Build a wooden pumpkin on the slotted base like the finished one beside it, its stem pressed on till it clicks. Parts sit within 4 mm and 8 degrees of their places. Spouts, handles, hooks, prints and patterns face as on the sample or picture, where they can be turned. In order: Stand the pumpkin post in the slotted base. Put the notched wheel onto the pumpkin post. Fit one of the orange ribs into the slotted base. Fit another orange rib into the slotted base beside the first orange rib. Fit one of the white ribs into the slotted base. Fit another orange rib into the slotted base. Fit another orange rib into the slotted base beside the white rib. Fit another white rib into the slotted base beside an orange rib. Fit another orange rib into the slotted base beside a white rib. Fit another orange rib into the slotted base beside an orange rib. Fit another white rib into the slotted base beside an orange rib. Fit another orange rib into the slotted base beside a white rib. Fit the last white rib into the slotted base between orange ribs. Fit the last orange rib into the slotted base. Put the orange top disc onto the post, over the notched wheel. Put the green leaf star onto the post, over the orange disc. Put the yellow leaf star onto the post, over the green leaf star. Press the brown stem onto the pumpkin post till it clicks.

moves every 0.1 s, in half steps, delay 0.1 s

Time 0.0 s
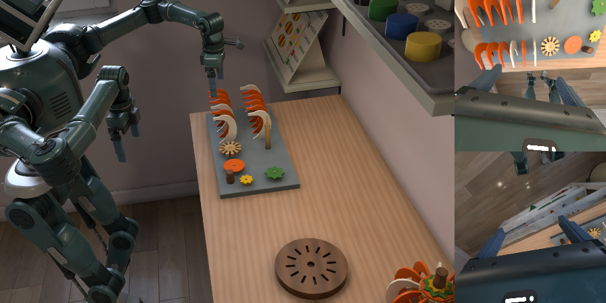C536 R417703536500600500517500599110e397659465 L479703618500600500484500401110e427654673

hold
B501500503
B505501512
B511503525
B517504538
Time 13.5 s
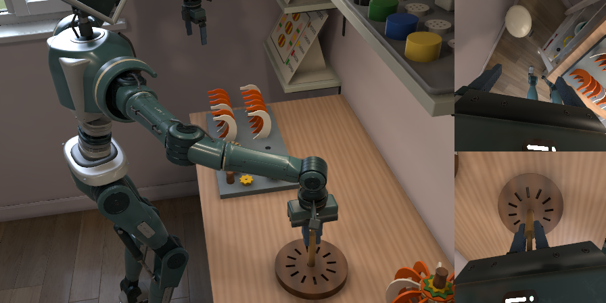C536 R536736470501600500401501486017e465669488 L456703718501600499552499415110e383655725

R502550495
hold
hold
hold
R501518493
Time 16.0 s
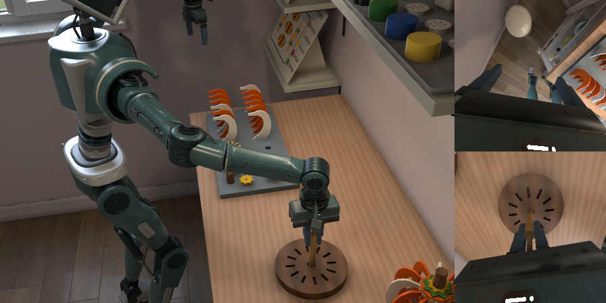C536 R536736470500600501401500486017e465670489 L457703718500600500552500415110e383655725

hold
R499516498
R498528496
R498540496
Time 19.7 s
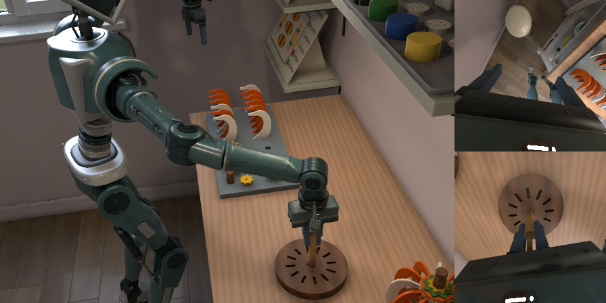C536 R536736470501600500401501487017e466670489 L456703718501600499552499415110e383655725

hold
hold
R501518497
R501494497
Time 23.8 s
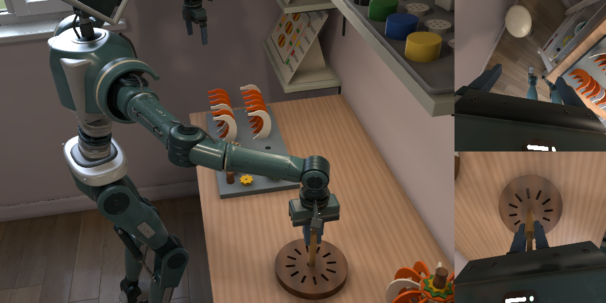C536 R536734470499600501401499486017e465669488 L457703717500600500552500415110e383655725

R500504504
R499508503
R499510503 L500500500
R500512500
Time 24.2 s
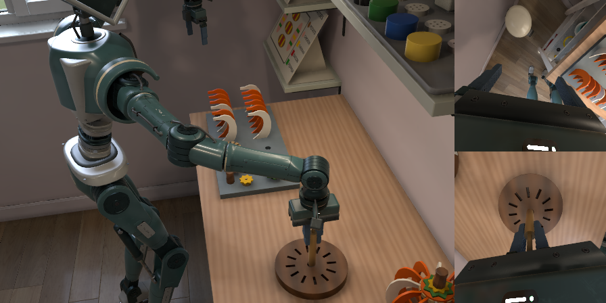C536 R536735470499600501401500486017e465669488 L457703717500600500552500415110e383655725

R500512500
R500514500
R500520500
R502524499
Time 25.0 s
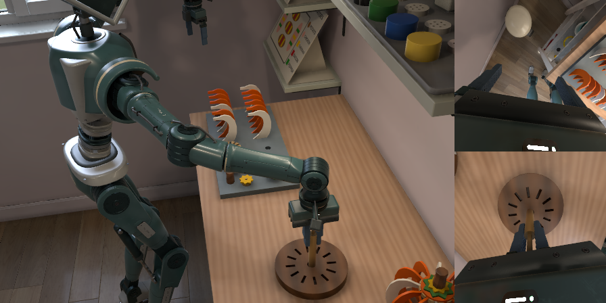C536 R536736470499600501401500486017e465669489 L457703717500600500552500415110e383655725

hold
hold
R499516498
R499528498
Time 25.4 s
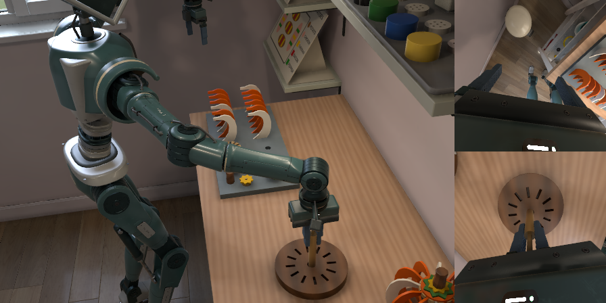C536 R536736470500600501401500486017e465669488 L457703718501600500552499415110e383655725

R501538497
R501546497
R501548497
hold
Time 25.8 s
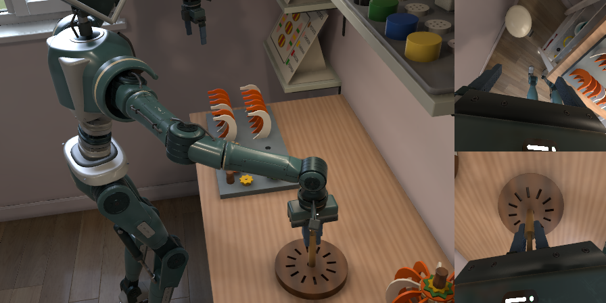C536 R536736470501600500401501487017e465669489 L456703718501600499552499415110e383655725

hold
R502518495
R500494496
R500488496
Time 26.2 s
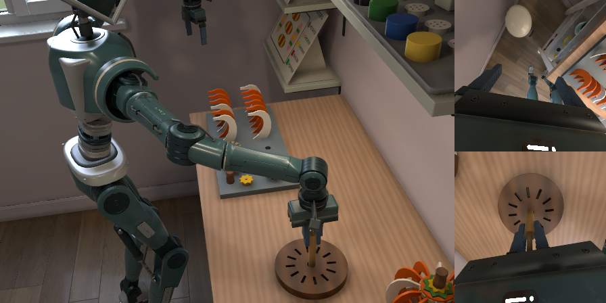C536 R536736470500600501401500486017e465670489 L457703718501600500552499415110e382655725

hold
R499492503
hold
R502502499
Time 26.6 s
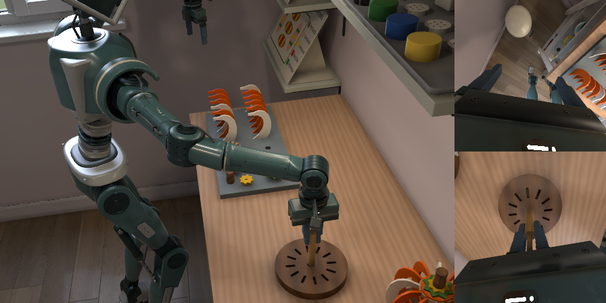C536 R536734470499600501401499486017e465669488 L457703718501600500552500415110e383655725

R501502502
R500504504
R498506505
hold
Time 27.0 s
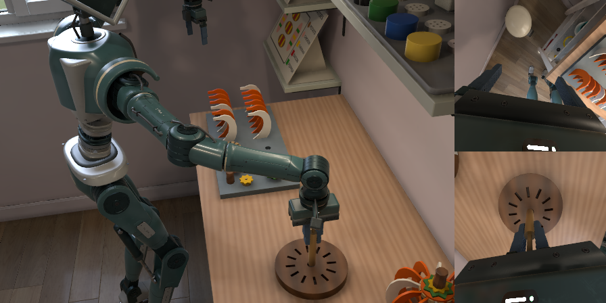C536 R536735470499600501401499486017e465669488 L457703718501600500552500415110e383655725

R498502501 L500500500
hold
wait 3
R500502500
R500504500
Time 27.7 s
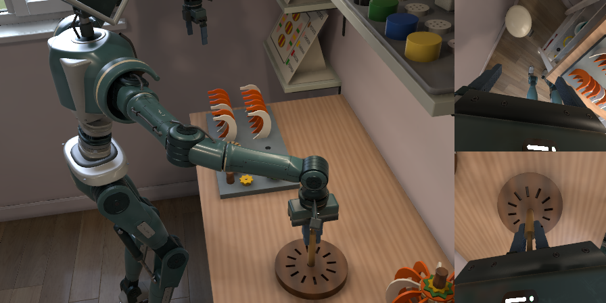C536 R536735471499600501401499486017e464669488 L457703718500600500552500415110e383655725

R500506500
R500510500
R500512500
R500516500
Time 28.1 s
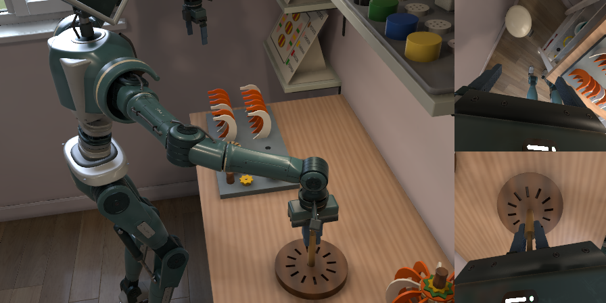C536 R536736471500600501401500486017e465669488 L457703718501600500552499415110e383655725

R502502499
hold
hold
hold
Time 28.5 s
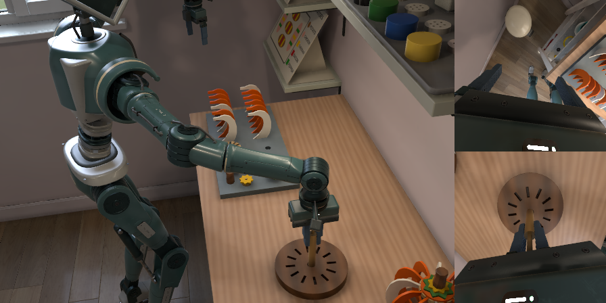C536 R536736470499600501401500486017e465669488 L457703717500600500552500415110e383655725

hold
hold
R498502501
hold
R496504502
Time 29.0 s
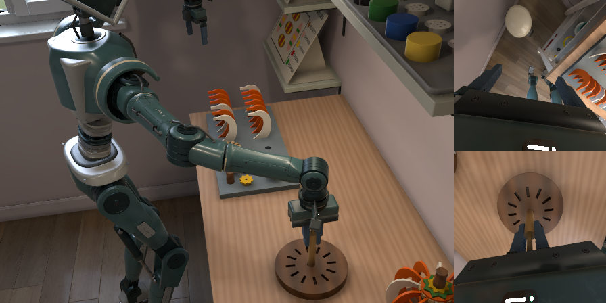C536 R536736471500600500401500486017e464669488 L457703718501600500552500415110e383655725

hold
hold
hold
hold
R499504498
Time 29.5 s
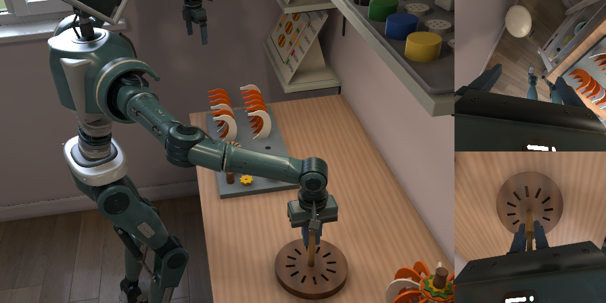C536 R536736471500600501401500486017e464669488 L457703718500600500552500415110e383655725

R501510497
R501514497
R501516497
R499518498
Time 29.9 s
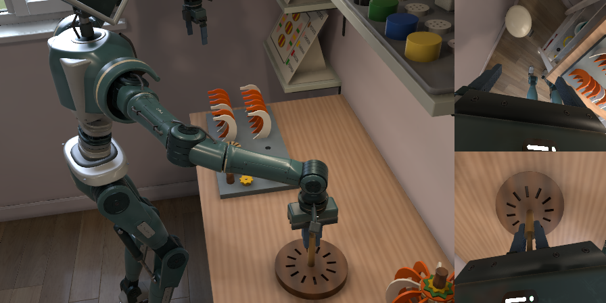C536 R536738471499600501401500486017e465669488 L457703718501600500552499415110e383655725

R499518498
hold
hold
hold
R501520497
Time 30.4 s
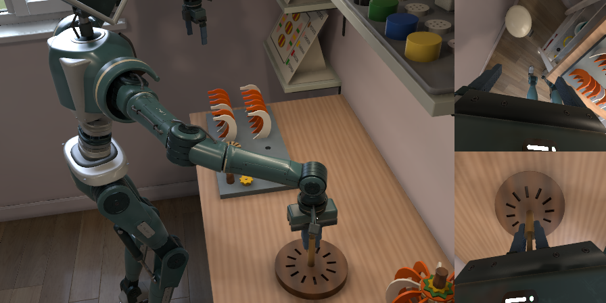C536 R536739471500600501401500486017e465670489 L457703718501600500552499415110e383655725

R501524497
R501528497
R501532497
hold
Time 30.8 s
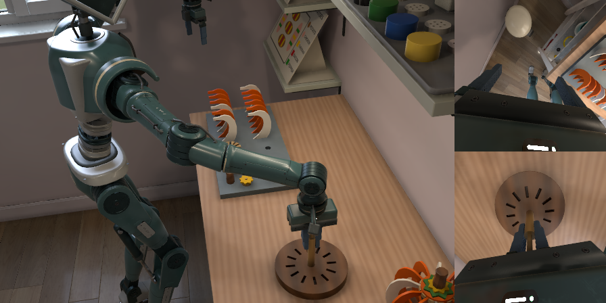C536 R535739471500600501401501487017e465670489 L456703718501600499552499415110e383655725

hold
R501526497
R502518499
R500512500
R500510500498498501520
R500508500
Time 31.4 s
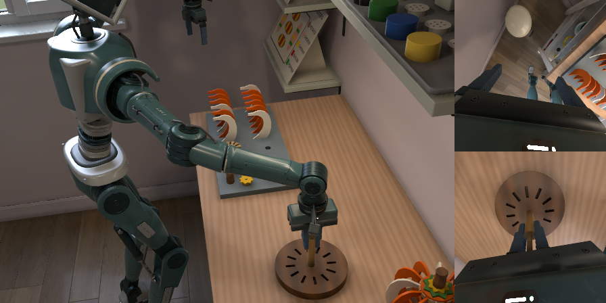C536 R536739471500600501401500486017e465670488 L457703718501600500552499415110e383655725

hold
hold
R500494500
R500480500 L500500500
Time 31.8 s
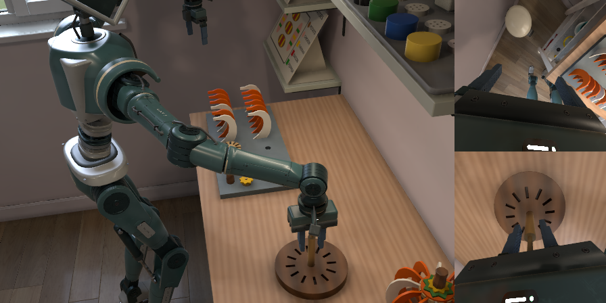C536 R536740471499600500401500486037e465670488 L457703718500600500552500415110e383655725

R500458500500500500540
R497424508500492500540
R492402520501482502540
R479414551501466502540
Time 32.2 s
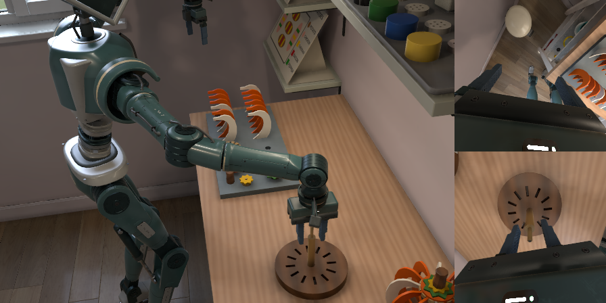C536 R535728472500600500402500482052e462668487 L457703717500600500552500415110e383655725

R469442584502452499533
R462470604502440499500
R458488610500436500500
R457502613501432502500e478502489
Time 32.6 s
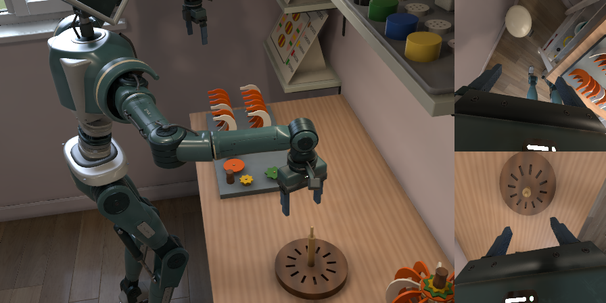C536 R530717486500600500412500453084e455665483 L457703718500600500552500415110e383655725

R457510613501428502500
R458514610501426502500
R459518607501424502500
R461518606503422501500
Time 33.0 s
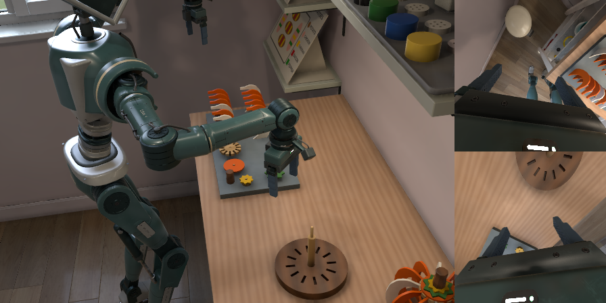C536 R520718509499600499446499416090e451665482 L457703717500600500552500415110e383654725

R461520606503422501500
R460522605500422500500
R461524602500422500500
R461524602503422501500
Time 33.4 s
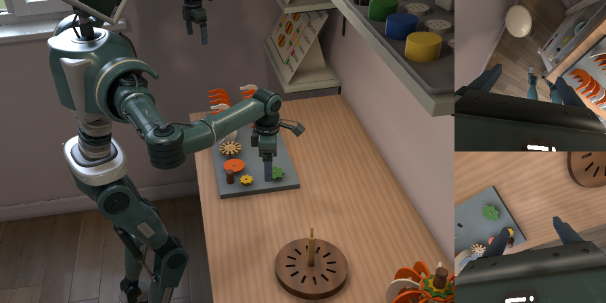C536 R511723534500600499507499400090e457666484 L457703718500600500552500415110e383654725

R461524602503422501500
R460526605500424500500
R460528605500426500500
R460528605501426502500
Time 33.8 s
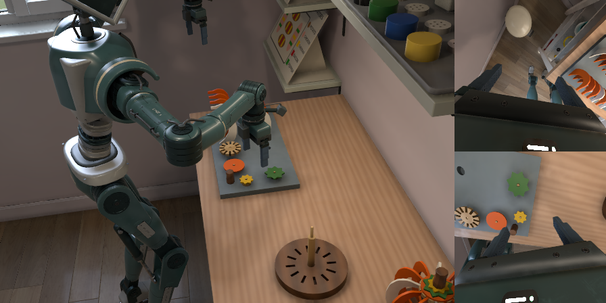C536 R503728552500600499554500416090e465669489 L457703717500600500552500415110e383654725

R460530605501428502500
R460532605500432500500e571526571
R458532605502436499500
R459530607502440499500
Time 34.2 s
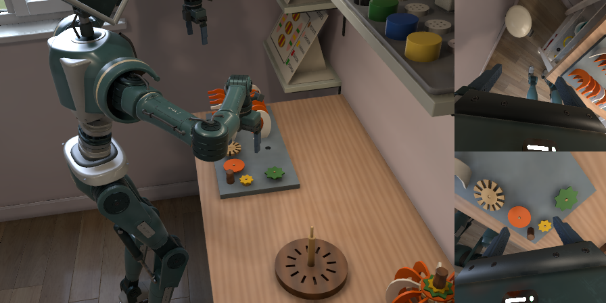C536 R495734574499600499589500455090e480675502 L457703717500600500552500415110e383654725

R461532602501448502500
R469526579500462500500
R479518554500476500500
R489508526502488499500
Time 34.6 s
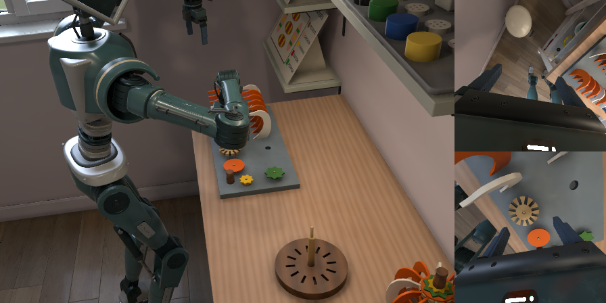C536 R486741596500600499600500494090e492682523 L457703718500600500552500415110e383655725

hold
hold
hold
R499520498
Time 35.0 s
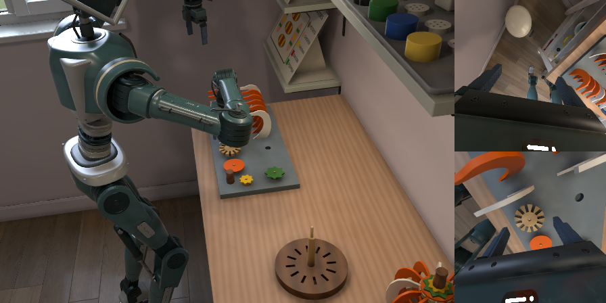C536 R485741598500600500600500497090e493682524 L457703717501600500552500415110e383655725

R498540496
R497552495
R500548496
R499536498
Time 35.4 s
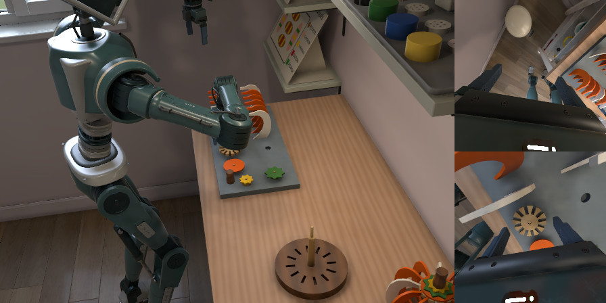C536 R485750597500600500600500497090e492686523 L457703717500600500552500415110e383655725

R500520500500500500460
R501508502500500500460
R500502500500500500460
R500500500500500500460
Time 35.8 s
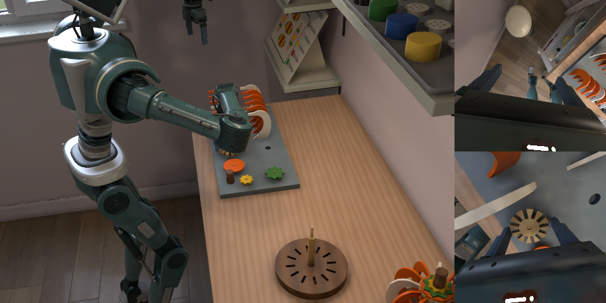C536 R485753597499600500600501497074e491687524 L457703718500600500552500415110e383655725

R500500500500500500490
R500500500500500500490
R502496499500500500490
R503480496500502500500
R506464486500508500500
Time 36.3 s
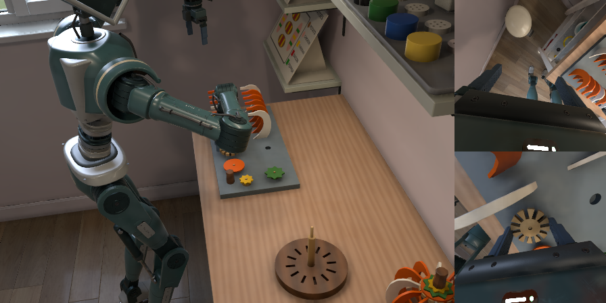C536 R485753597499600500600501497073e491687524 L457703718500600500552500415110e383655725

R521456450500524500500e483464450
R534456414500540500500
R540460395500554500500
R541466393498560501500
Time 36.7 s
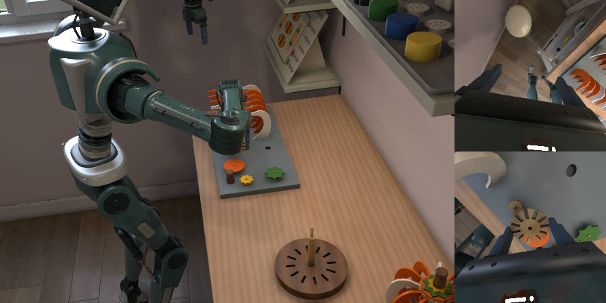C536 R490744585500600500597501476073e488681513 L457703718500600500552499415110e383655725

R543470392498564501500
R543472392500568500500
R541474393500570500500
R542474395500572500500
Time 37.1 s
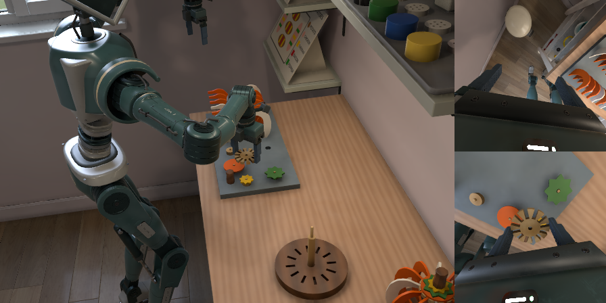C536 R499737562499600501574501433073e473673495 L457703718501600500552499415110e383655725

R543476396497574499500
R541476397497576499500
R540476395498576501500
R540476395500574500500
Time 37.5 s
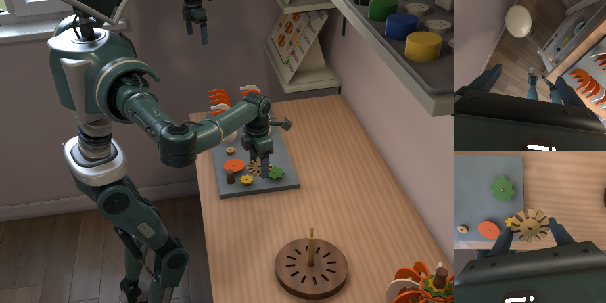C536 R508732541500600500528500404073e460667486 L457703718501600500552499415110e383655725

R540478395500574500500e467494484
R540478395500574500500
R542478395497572499500
R541478393497570499500
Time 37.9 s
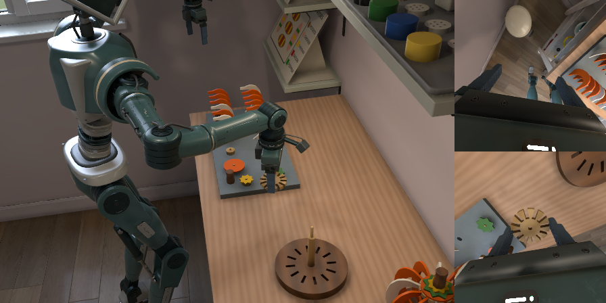C536 R516727518499600501474500403073e453665482 L457703718501600500552499415110e383655725

R541478393498568501500
R543478392500564500500
R543478392500558500500
R540478395497552499500
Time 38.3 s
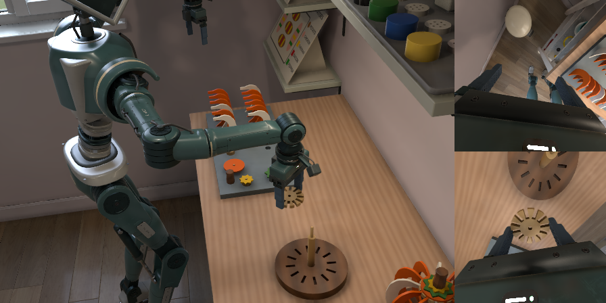C536 R526723496499600501432500427073e452664482 L457703718501600500552500415110e383655725

R532484418497538499500
R522490448497522499500
R511496474498510501500
hold
